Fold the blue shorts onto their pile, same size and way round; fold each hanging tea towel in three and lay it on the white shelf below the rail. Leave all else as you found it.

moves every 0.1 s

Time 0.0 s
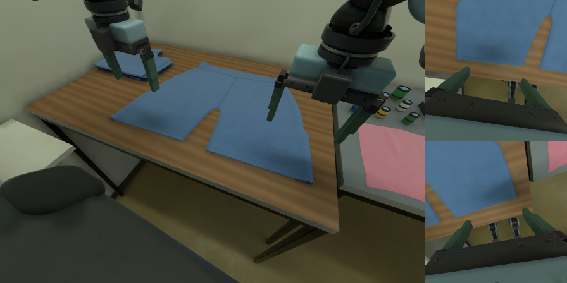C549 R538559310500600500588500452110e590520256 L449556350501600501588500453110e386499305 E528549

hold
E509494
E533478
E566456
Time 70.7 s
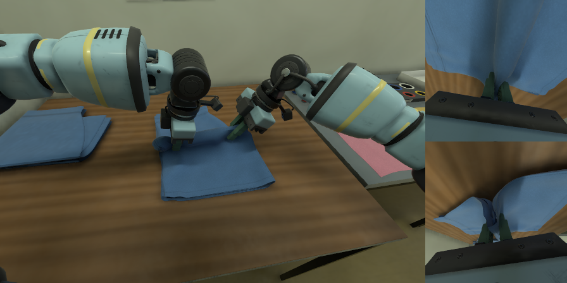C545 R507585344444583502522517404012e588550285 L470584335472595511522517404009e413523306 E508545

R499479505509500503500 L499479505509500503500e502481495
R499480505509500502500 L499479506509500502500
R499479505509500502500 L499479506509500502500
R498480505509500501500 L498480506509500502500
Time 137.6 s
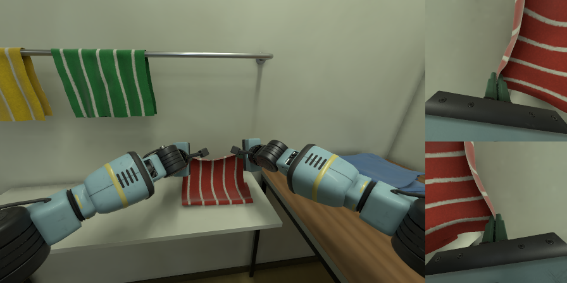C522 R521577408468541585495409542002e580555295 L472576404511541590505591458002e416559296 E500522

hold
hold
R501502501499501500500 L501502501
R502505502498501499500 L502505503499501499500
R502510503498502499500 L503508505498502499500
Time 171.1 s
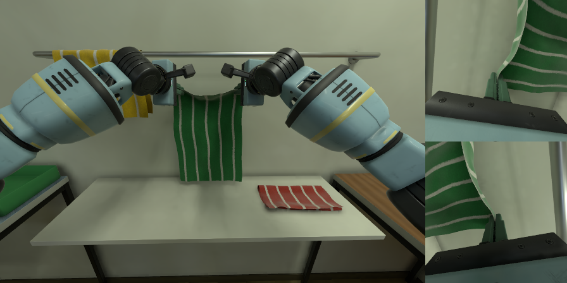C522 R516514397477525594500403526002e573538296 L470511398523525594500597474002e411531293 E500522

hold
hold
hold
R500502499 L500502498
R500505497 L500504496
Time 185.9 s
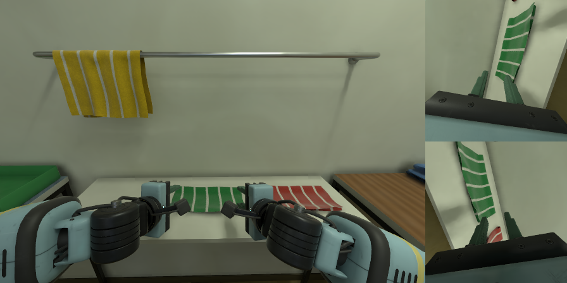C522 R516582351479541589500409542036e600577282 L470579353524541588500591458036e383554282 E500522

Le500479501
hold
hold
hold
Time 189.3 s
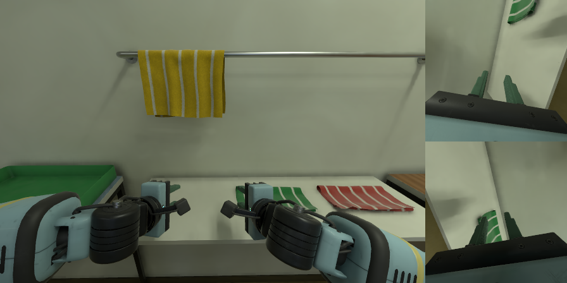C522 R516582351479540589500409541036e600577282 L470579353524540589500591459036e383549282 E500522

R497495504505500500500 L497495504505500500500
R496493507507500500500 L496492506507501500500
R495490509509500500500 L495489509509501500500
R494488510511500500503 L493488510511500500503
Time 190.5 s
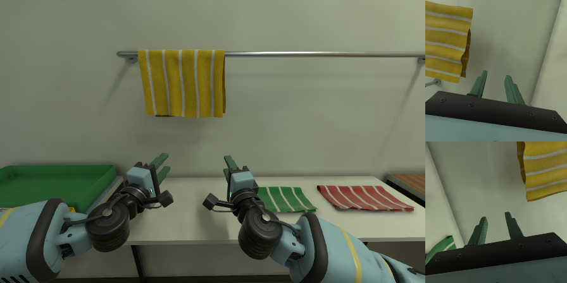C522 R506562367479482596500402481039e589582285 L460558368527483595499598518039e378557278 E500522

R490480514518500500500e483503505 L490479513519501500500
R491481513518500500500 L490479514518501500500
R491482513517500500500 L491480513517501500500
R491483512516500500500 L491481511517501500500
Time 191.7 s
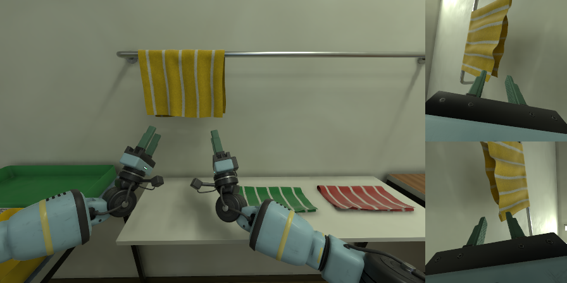C522 R496545379478431570500429430042e568580291 L450539380530433568500571570042e386564283 E500522

hold
hold
L500500500
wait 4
L499500500
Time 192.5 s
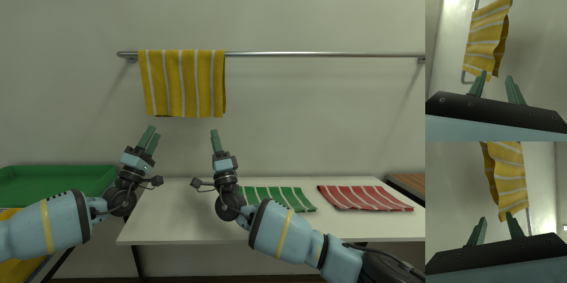C522 R496544379478431569500429429042e567580292 L450539380530433567500571571042e386564283 E500522

R499500500
hold
hold
hold
R501498501 L500498501
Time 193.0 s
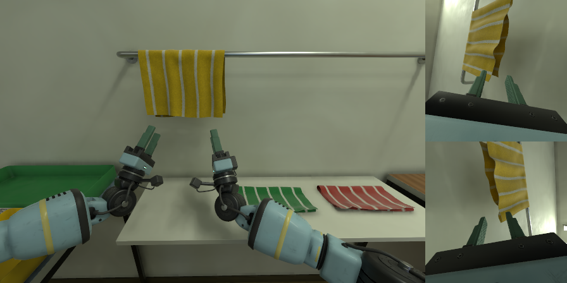C522 R496544379478431569500429429042e567580292 L450539380530433568500571571042e386564283 E500522

R502496502 L500496502
R504493503 L499493502
R505490504 L499492503
R505487506e502490503 L499490503
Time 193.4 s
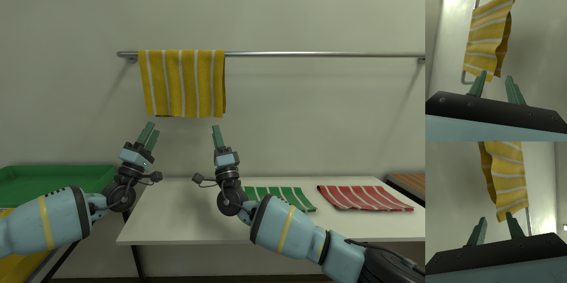C522 R498541381479431569500429429042e568579292 L449536382530433567500571571042e386563284 E500522

R505486507e501489504 L499488504
R505486506e502491503 L498487505
R505487506e501492503 L498488505
R504487506 L499489504
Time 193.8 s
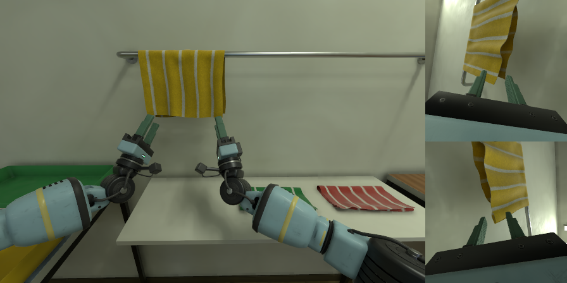C522 R500535384479431569500429429042e568574294 L449531383530433567500571571042e387561284 E500522

R503489505 L500490504
R501490503 L500492504
R500492502 L500493504
R500493501 L500494504
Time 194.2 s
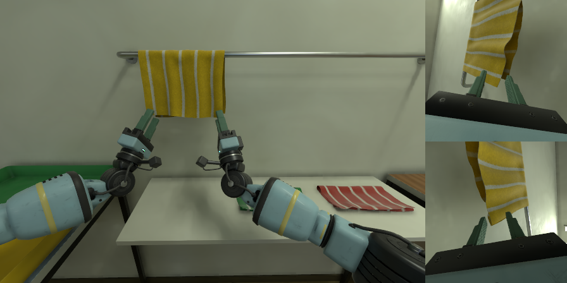C522 R500531385478431569500429429042e568572294 L449527385530433567500571571042e388559285 E500522

R500493501 L500495504
R500493502 L500495504
R500494502 L500494504
R500495501 L499494504
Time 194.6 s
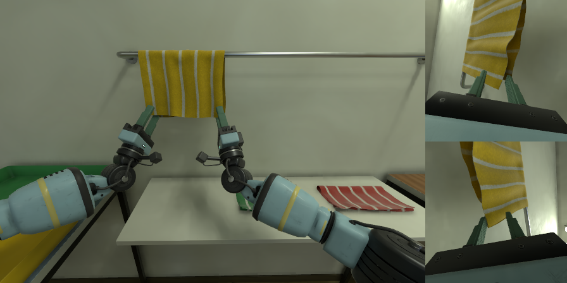C522 R500528386478431569500429429042e568571295 L449525387530433567500571571042e389558286 E500522

R500496502 L500495504
R499496503 L501496504
R498496504 L502496504
R496497505 L502496504
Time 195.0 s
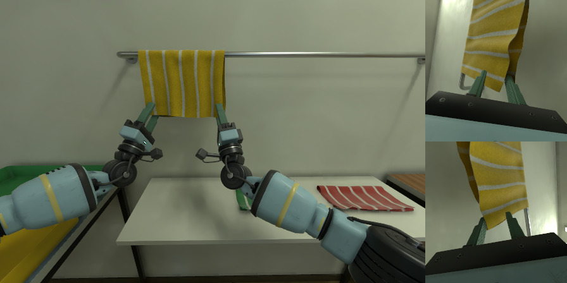C522 R500526387479431569500429429042e567569295 L449523389530433567500571571042e390557287 E500522

R495498505 L502495504
R496498504 L501495504
R496497504 L501495504
R495496503 L502495503
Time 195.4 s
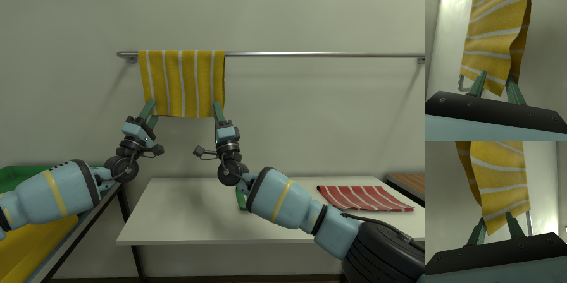C522 R498525389478431569500429429042e563568296 L450521390530433567500571571042e392556288 E500522

R495497502 L502496503
R496498502 L501497502
R497499502 L500498502
hold
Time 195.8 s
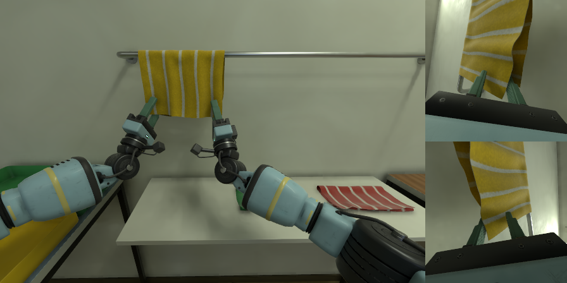C522 R496524390478431569500429429042e561567296 L450519391530433567500571571042e393555289 E500522

L500500500
hold
hold
R500500500 L500500500
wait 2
R500500500500500500494 L500500500500500500494
R500501501500500500485 L500501501500500500490
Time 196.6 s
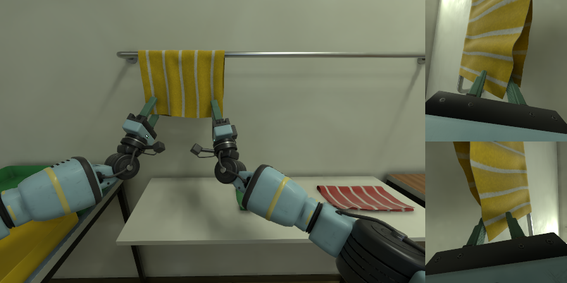C522 R496524390478431569500429429042e561567296 L450519391530433568500571571041e393555289 E500522

R500503503 L500503503500500500490
R500504503500500500490 L500504504500500500487
R500504504 L499504504
R500505504500500501491 L500504503500500500491
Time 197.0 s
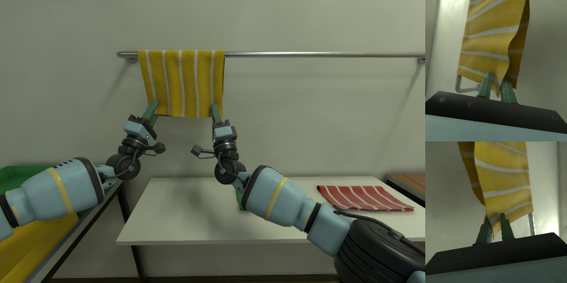C522 R496526392478431569500429429018e560567296 L450521393530433567500571571019e394556289 E500522

R499504504 L500505503
R499504503500500500495 L500504504500500500495
R500503503 L500503503
R501502502500500500504 L500502502500500500504
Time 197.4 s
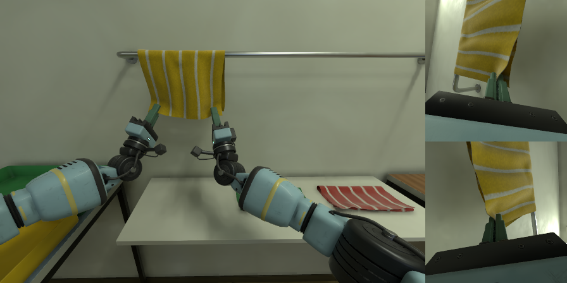C522 R496527393479431569500429429002e557567296 L450522394530433567500571571002e396557290 E500522

hold
hold
R500500500500500500495 L500500500500500500495
hold
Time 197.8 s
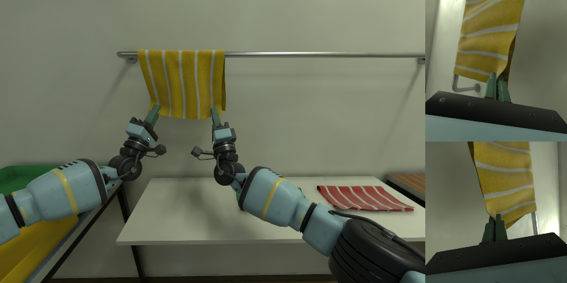C522 R496527393479431569500429429002e557567296 L450523394530433567500571571002e396557290 E500522

hold
hold
hold
hold
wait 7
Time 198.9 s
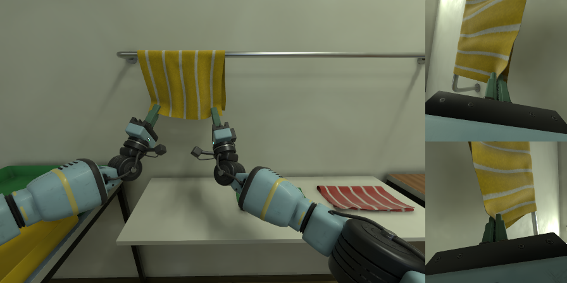C522 R496527393479431569500429429002e557567296 L450523394530433567500571571002e396557290 E500522

R500499498499500500500 L500499497
R500498494 L500498494499500500500
R501497490498500500500 L499497490497499499500
R501495487497500499500 L499496487496498498500e486498493
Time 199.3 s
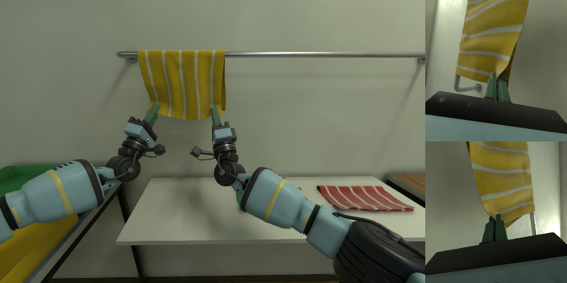C522 R496527391479432570500428431002e560568296 L450522392529434569500572569002e393557288 E500522

R500493483496500499500 L499495483496498498500e483497490
R501491480495500500500 L499494481496498498500e483497490
R501491478495499500500e519503498 L498493479495498498500
R500491478495499500500e517500498 L499493478494498499500
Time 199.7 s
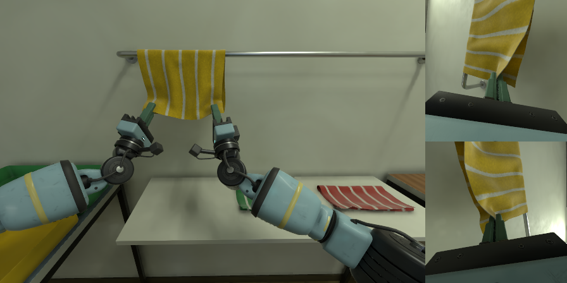C522 R496523382478438575500423436002e569570295 L449519384525438575500577564002e386555284 E500522

R500490477494500500500e515498498 L500492478494498499500
R500490477493500500500 L500492478494499499500
R501490478493500500500 L500492478493500499500
R500490477493500500500 L500491478492500500500
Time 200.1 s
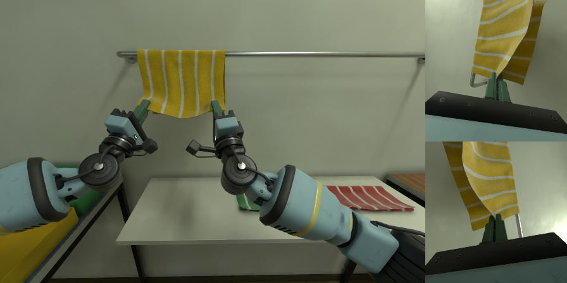C522 R497519372478446581500417445002e575569294 L449516374523446581500583556002e379551279 E500522

R500490475491500500500 L500490476491500500500
R500489474489500500500 L499489474490500500500
R500488473489500500500 L499489473489500500500
R499488472489500500500e504482502 L500488473488500500500
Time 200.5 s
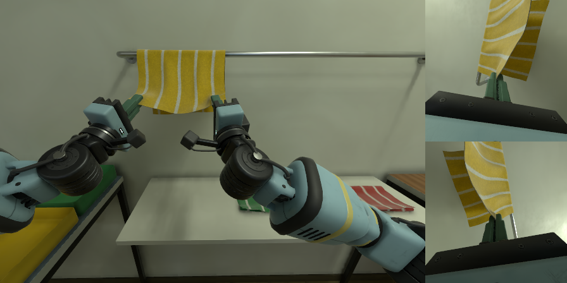C522 R497514361478459588500409458002e578565294 L449511362523458588500590543002e372544273 E500522

R499490473488500500500 L500489474488500500500
R499490475488500500500 L500489475488500500500e491474484
R499490477489500500500 L500490477488500500500e493477486
R500491479490500500500 L500491479489500501500e495482488
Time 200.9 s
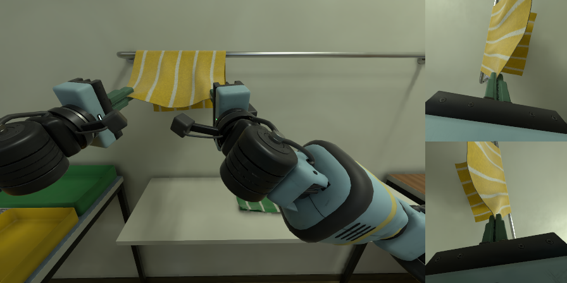C522 R496510350478475594500403474002e578557295 L449507351523474594500596526002e368534266 E500522

R500492481490500500500 L500492482490500501500e497482489
R499492483490500500500 L500492483491500500500
R500492483490500500500 L500492483490500500500
R500492483491500500500 L500493484490500500500e499490494
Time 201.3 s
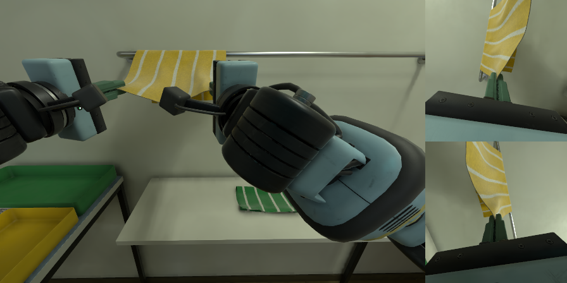C522 R496506342478489597500401489002e575551296 L449503343523489597500599512002e367527262 E500522

R500492483491500500500 L500492484490500500500e500494497
R499493484490500501500 L500493484490500500500e502496500
R499493484490500500500 L500493484491500500500e502497501
R500493485491500500500 L500493485491500500500e503496502
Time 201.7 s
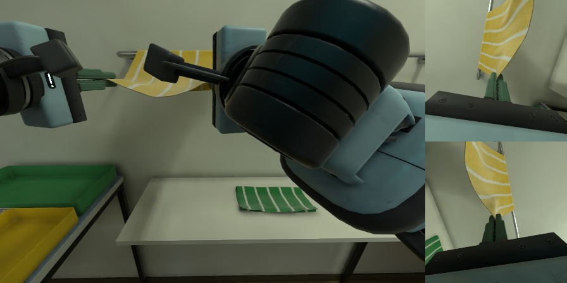C522 R496503334478503597500400503002e570544297 L449500336523503597500600497002e367525261 E500522

R500493486492500500500 L500493486491500500500e504496503
R500494487492500500500 L500494487492500500500e504493501
R500494488492500500500 L500495488493499500500e504495503
R500495489493501500500 L500494489494499500500e504495503
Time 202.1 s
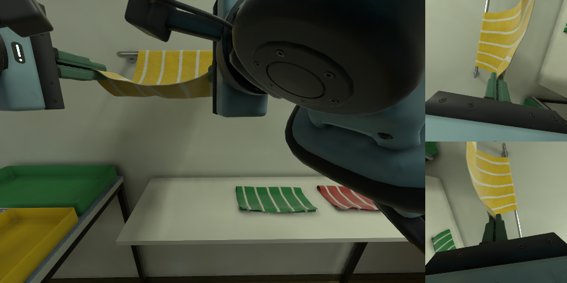C522 R496500328478515596500401515002e566539297 L449497330523514596500599485002e369523262 E500522

R500496491494500500500e495488498 L500496492494500500500e504496503
R500497493496500500500e500487498 L500496493495500500500e503497503
R500497495497500500500e503488498 L500498495497500500500e502499502
Re503492498 L500499498498500500500
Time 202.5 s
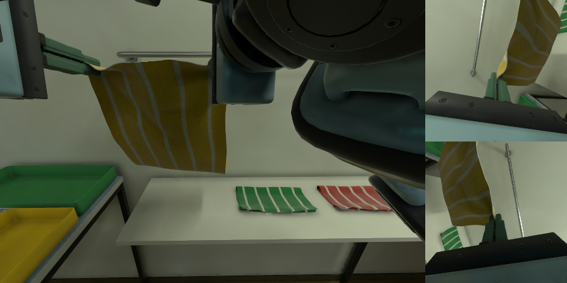C522 R496499325478521595500402522002e565533296 L449496326523521595500598478002e370522263 E500522

R500499499499500500500
L500499500
hold
hold
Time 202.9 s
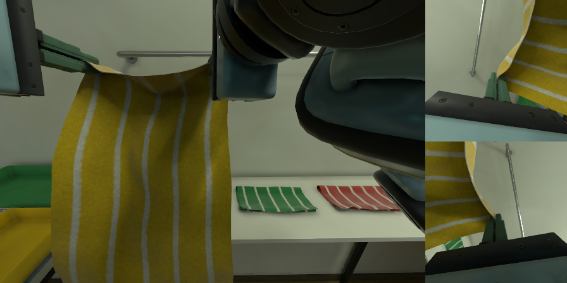C522 R496498325478522595500403522002e566532296 L449495326523522595500597477002e370522263 E500522

hold
hold
hold
hold
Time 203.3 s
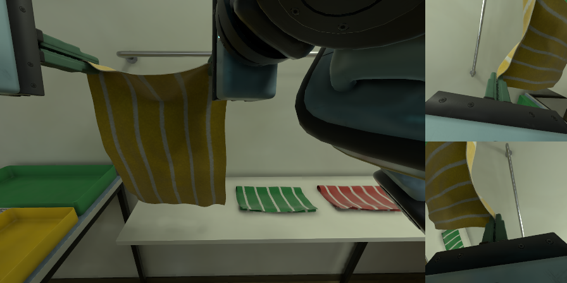C522 R496498325478522595500403522002e566532296 L449495326523522595500597477002e370522263 E500522

hold
hold
hold
hold
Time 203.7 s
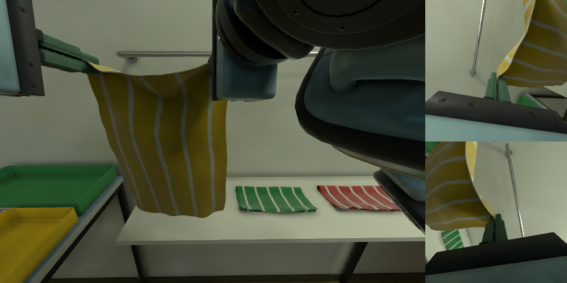C522 R496498325478522595500403522002e566532296 L449495326523522595500597477002e370522263 E500522

hold
hold
R500501502e505497499 L500500501
R500501504e507495498 L500501503
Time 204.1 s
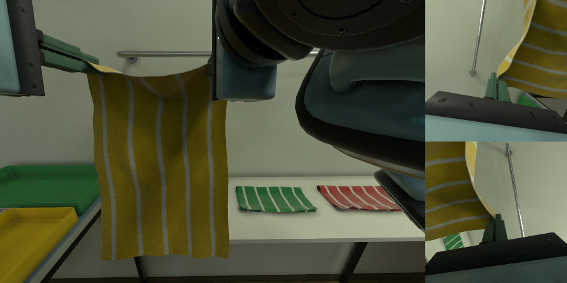C522 R496499325478522595500403522002e566532295 L449496326523522595500597477002e370522263 E500522

R501501506e508495498 L500502507
R500502509e507496498 L500502510
R500503513 L500502512
R500504516 L500505515
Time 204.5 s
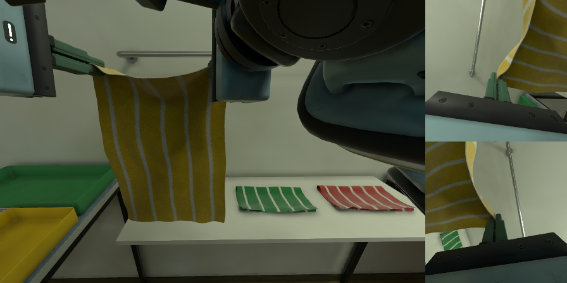C522 R496499329478522595500403522002e569530295 L449496330523522595500597477002e371522264 E500522

R500503518 L500504518
R500504520499500500500 L500505520
R501504522 L500505522
R501505524 L500505524
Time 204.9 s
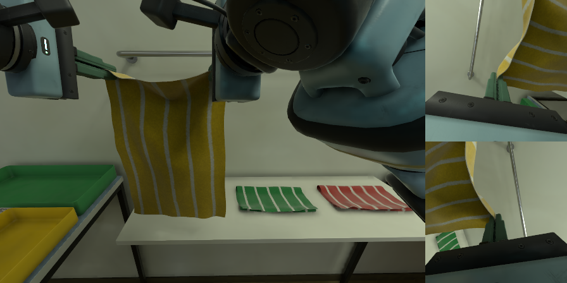C522 R496501338478523595500403523002e570533295 L449498339523522595500597477002e372525267 E500522

R500506526 L501505526499500500500e506500507
R500506527 L500506527
R500505528 L500506527
R500506529e497510502 L500507528
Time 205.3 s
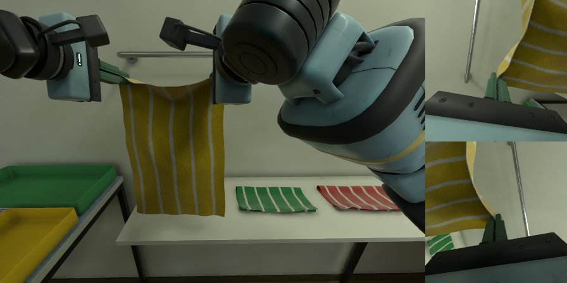C522 R496504350478523595500403523002e571537296 L449501351523523595500597476002e375526271 E500522

R500506529499500501500e495510502 L500506530
R500506529e494509502 L500506530500500500500
R500506529e496504501 L500507529
R500507530e496503501 L500508530499500500500
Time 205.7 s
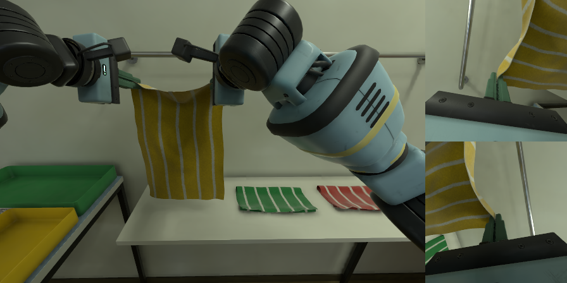C522 R496507363478524595501403525002e568540297 L449504365523524594500597476002e380528276 E500522

R500505529500500500500 L500505529
R500506529 L500507529
R501505528 L500505528
R501506527 L500506527
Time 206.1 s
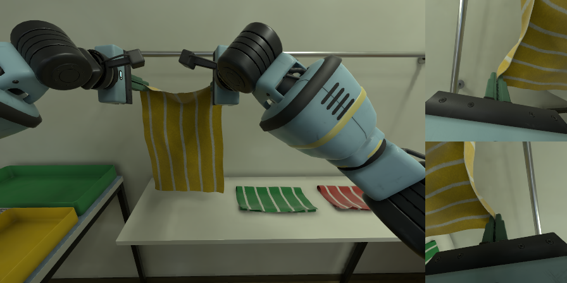C522 R497509376478524595500403525002e565540297 L449506377523524594500597475002e385529281 E500522

R500505526 L500506525
R500505524499500500500 L500505524
R500504522 L500504522499500500500
R500504520 L500505521
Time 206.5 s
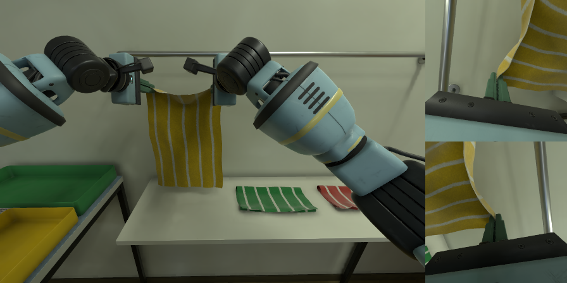C522 R497512387478525594500403526002e561540297 L449509388523525594500597474002e391530285 E500522

R500504518 L500504519
R500503516 L500504516e510498505
R500502513 L500502512
R500502510 L500501510
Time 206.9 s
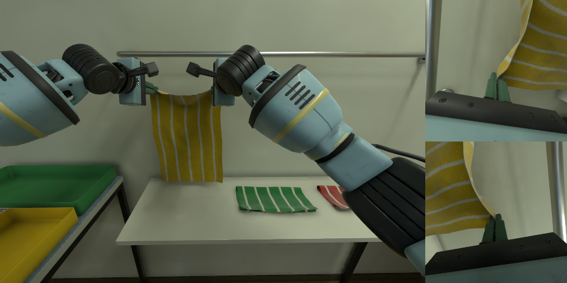C522 R497513394478525594500403526002e557539297 L449510396523525594500597474002e396530287 E500522

R500502507 L500502507
R500501505 L500502505
hold
R500500500
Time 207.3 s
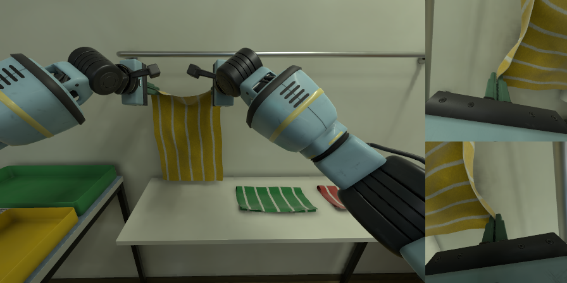C522 R497514397478525594500403526002e555538297 L449511398523525594500597474002e398530288 E500522

hold
hold
hold
hold
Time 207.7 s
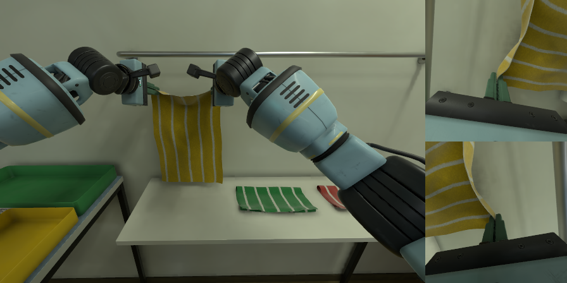C522 R497514396478525594500403526002e556538297 L449511398523525594500597474002e398530288 E500522

hold
hold
hold
hold
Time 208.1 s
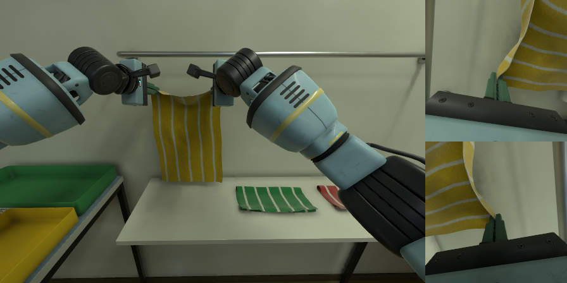C522 R497514396478525594500403526002e556538297 L449511398523525594500597474002e398530288 E500522

hold
hold
hold
R500502499 L500502498
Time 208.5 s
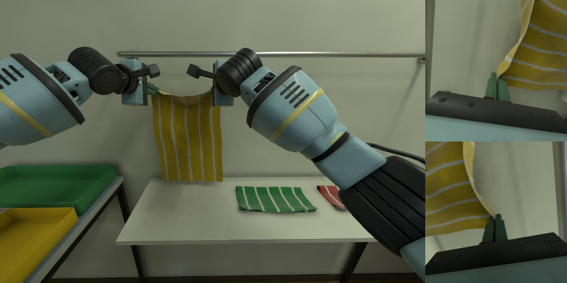C522 R497514396478525594500403526002e556538297 L449511398523525594500597474002e398530288 E500522

R500505497 L500504496
R500509494 L500507493
R500511492 L500510491
R500512491 L500512490
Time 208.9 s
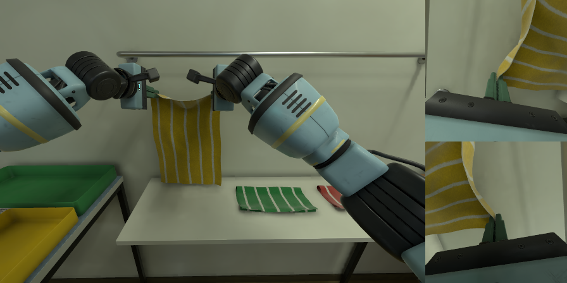C522 R497517394478525594500403526002e558542297 L449514395523525594500597474002e394532287 E500522

R500513490 L500512488
R500513489 L500512487
R500513487 L500512486
R500514485 L500514485
